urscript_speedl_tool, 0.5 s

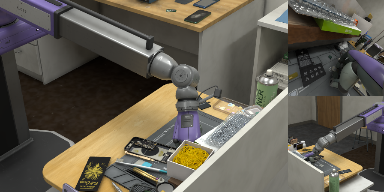R 129 874 1054, 18 98 -3, -19 0 -98, 1, tips 18 32 104, 19 62 104, 7 36 87, -9 32 78, -19 32 71. Camera 872, -1 53 85, 100 3 0

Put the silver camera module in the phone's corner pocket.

speedl(in_tool([0.000, -0.001, -0.004, 0.00, 0.00, 0.00]), a=5)
rq_move(255)
set_thumb([0.000, 0.003, 0.002])
set_index([0.000, -0.003, 0.000])
set_middle([0.000, 0.000, 0.000])
set_ring([0.000, 0.000, 0.000])
set_little([0.000, 0.000, 0.000])
